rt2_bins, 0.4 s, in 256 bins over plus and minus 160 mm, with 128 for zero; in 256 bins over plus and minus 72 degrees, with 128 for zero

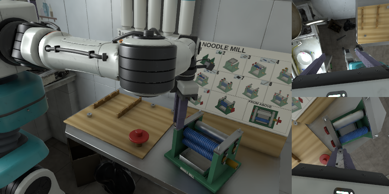R 317 -516 170, 0 0 -100, -77 -64 0, 23. L 331 230 406, 0 0 -100, 0 -100 0, 128. Base. Camera -250 -695 578, 77 42 -47, 49 -87 2

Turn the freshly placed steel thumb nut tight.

0 128 129 128 128 128 36 230 128 128 128 128 128 128 0 128 128 128
